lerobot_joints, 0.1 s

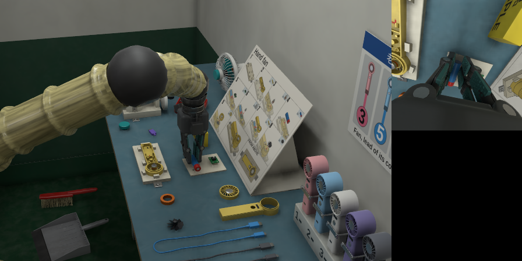R joints 134 42 34 107 -63 -61 -27, 719 -289 30, 0 0 -100, 94 -35 0, 17. Torso joints 474. Base. Camera -120 -1375 929, 53 68 -51, 79 -61 2
{"j1.pos": 134.1, "j2.pos": 41.8, "j3.pos": 33.5, "j4.pos": 107.2, "j5.pos": -63.4, "j6.pos": -61.3, "j7.pos": -27.2, "grip.pos": 15, "t1.pos": 473.6, "forward.pos": 0.0, "left.pos": 0.0, "turn_left.pos": 0.0}

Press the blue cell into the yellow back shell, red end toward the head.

{"j1.pos": 136.0, "j2.pos": 41.8, "j3.pos": 33.7, "j4.pos": 107.3, "j5.pos": -62.0, "j6.pos": -62.8, "j7.pos": -27.7, "grip.pos": 0, "t1.pos": 473.6, "forward.pos": 0.0, "left.pos": 0.0, "turn_left.pos": 0.0}
